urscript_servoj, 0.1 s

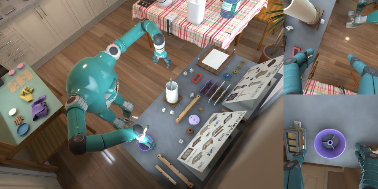R joints 134 69 -123 108 107 -57 61, 493 -232 87, 0 0 -100, 99 -13 0, 126, tips 0 -73 145, 12 72 147, -12 72 146. L joints 81 90 -34 118 -76 104 -127, 420 315 227, 0 0 -100, -100 -1 0, 85, tips 0 52 146, 12 -51 147, -12 -51 147. Torso joints 404. Base. Camera 776 -408 1173, -35 39 -85, 90 40 -18
servoj([2.3346, 1.2085, -2.1521, 1.8790, 1.8707, -1.0025, 1.0588]) # right
rq_move(0) # right
set_thumb([0.000, -0.073, 0.145]) # right
set_index([0.012, 0.072, 0.147]) # right
set_middle([-0.012, 0.072, 0.146]) # right
servoj([1.4111, 1.5641, -0.5869, 2.0540, -1.3182, 1.8222, -2.2237]) # left
rq_move(83) # left
set_thumb([0.000, 0.052, 0.146]) # left
set_index([0.012, -0.051, 0.147]) # left
set_middle([-0.012, -0.051, 0.147]) # left
set_torso([0.404])
set_base([0.000, 0.000, 0.0000])

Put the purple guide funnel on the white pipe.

servoj([2.3133, 1.1917, -2.1542, 1.8778, 1.8522, -0.9838, 1.0770]) # right
rq_move(18) # right
set_thumb([0.000, -0.068, 0.145]) # right
set_index([0.012, 0.066, 0.147]) # right
set_middle([-0.012, 0.067, 0.146]) # right
set_base([0.000, 0.000, 0.0001])
